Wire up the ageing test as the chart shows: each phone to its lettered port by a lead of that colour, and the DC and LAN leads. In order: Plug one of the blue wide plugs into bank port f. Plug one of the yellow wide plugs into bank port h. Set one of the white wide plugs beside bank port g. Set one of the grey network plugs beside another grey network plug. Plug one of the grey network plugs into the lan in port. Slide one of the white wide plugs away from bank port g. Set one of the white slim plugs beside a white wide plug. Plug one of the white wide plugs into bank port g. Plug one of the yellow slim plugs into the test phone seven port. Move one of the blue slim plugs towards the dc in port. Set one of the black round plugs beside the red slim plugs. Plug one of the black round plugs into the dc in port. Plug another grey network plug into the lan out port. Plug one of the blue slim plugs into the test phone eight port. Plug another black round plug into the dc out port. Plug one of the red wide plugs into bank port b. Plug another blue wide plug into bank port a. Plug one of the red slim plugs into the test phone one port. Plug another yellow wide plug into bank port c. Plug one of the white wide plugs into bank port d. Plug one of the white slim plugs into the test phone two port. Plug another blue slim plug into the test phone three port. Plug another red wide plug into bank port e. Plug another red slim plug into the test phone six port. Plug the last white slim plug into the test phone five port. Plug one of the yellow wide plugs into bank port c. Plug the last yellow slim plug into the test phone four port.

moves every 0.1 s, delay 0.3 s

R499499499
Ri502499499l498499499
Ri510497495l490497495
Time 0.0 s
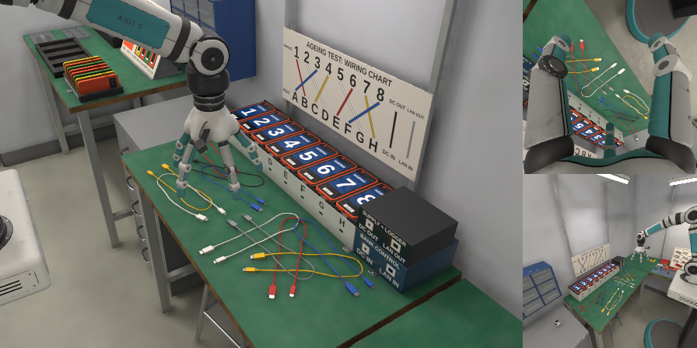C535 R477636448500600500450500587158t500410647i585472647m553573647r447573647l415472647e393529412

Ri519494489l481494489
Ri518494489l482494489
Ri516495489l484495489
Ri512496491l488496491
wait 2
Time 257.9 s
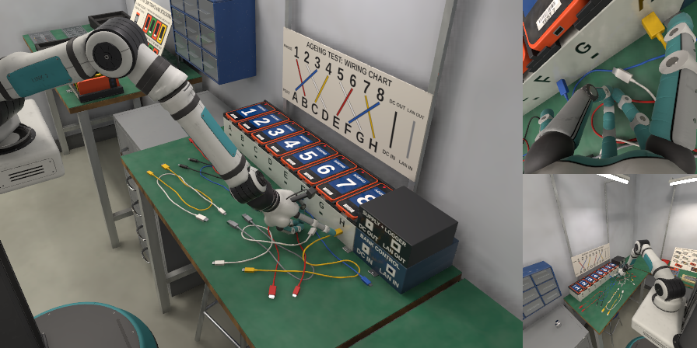C535 R526708493553576537437565457000t500494646i606465635m507506648r493506649l393465634e429581479

R502497501500501500500t500496500i501500499m501504500r499503499
R502496500500502500500t500498500m500502500r500502500
R501496500t500495500m502504500r498504500
R501496501500501500500t500499500m500501500r500501500
R502496501500502500500t500496500m502503500r498503500
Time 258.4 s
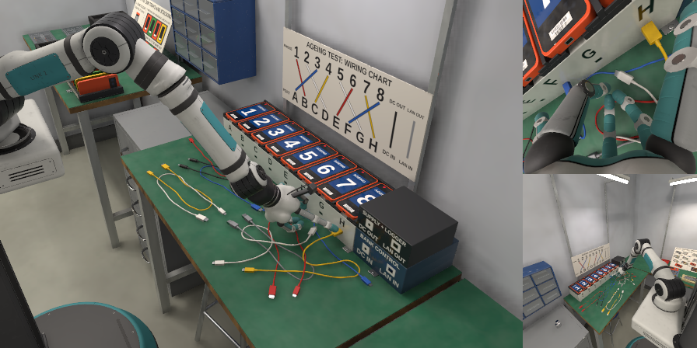C535 R527705493553576536436565458008t500488647i612463630m508510647r493509647l388464630e428579479

R502496501t500499500m501501500r499501500
R501497501t500495500m503504500r497504500
R500497501500501500500t500493500m504506500r496506500
Rt500492500m505506500r495507500
R499498500
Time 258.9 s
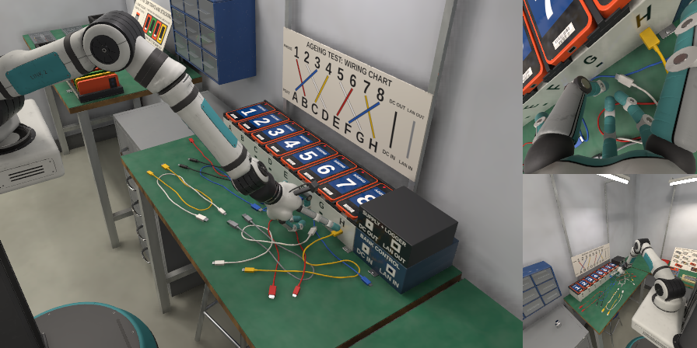C535 R528704493554577535435564459016t500484647i613463629m509513647r491513647l388463630e428578480

hold
hold
hold
R503501495500497499500
R507503489500494499500
R509504485500492499500
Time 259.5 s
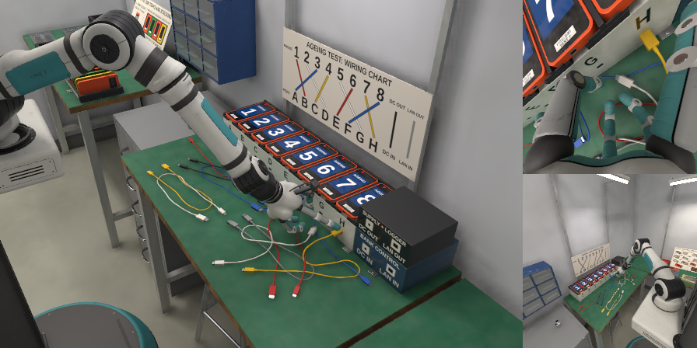C535 R529703493554577534435564460032t500476646i613463629m514519647r486520647l388463630e428578480

R509504485501491499500
R506507489501494499500
R503509494500497500500
R500508499
R498506501
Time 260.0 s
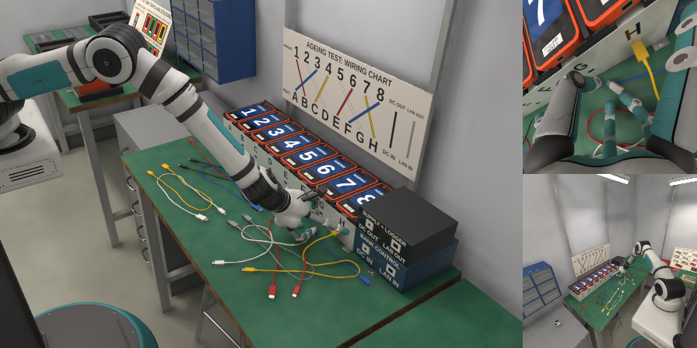C535 R532705488551576540440565453033t500476647i613463629m514519647r486520647l388463630e430585476

R496502503500500499500
R495500505
R494499506
R495499505m500501500
hold
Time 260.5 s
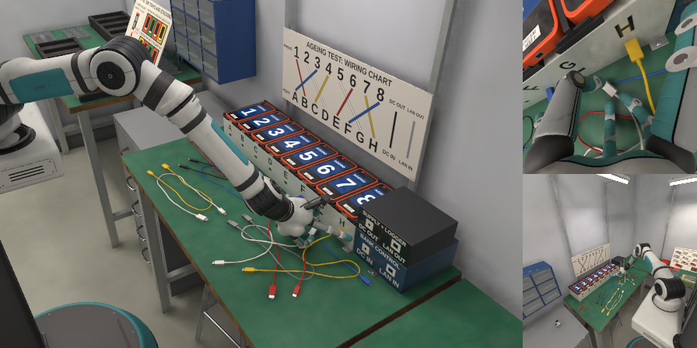C535 R533709487550576542442565452032t500476647i613463629m514519647r486519647l388463630e431589474

R499498500
Rr498501500
R499499499
Rr499500500
R499499500
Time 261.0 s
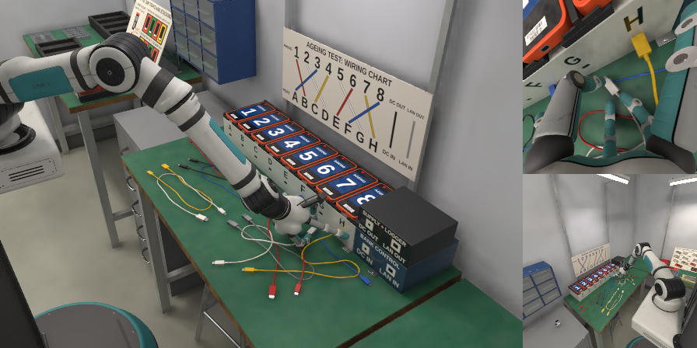C535 R532709489550576542442566452032t500476647i613463629m515519647r487519646l388463630e431588475

Rr500501501
hold
Rt500501500m500499500r501500500
R500499502500498501500
R501500503499496501500t500501500m499499500r502499500
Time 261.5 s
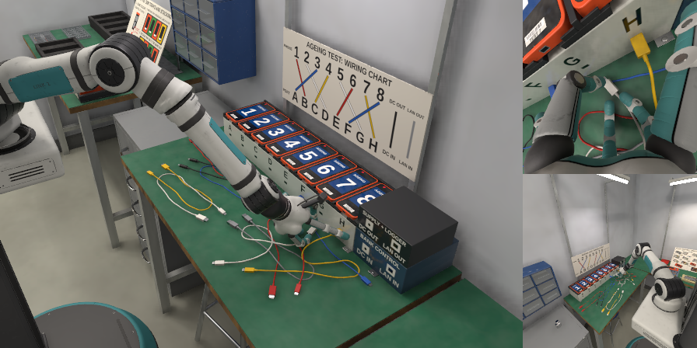C535 R532709488550576542442566452033t500476647i613463629m514520647r485519646l388463630e431588475

R500501502t500501499r501499499
R499501501t500505498i497501503m497497498r503497498l502501502
R498501500500500500500t500507497i494502505m496495497r504495497l506502505
R498501500t500504499i494502505m497497499r502497499l506502505
R498501499t500503499i494502505m498498499r502498499l506502505
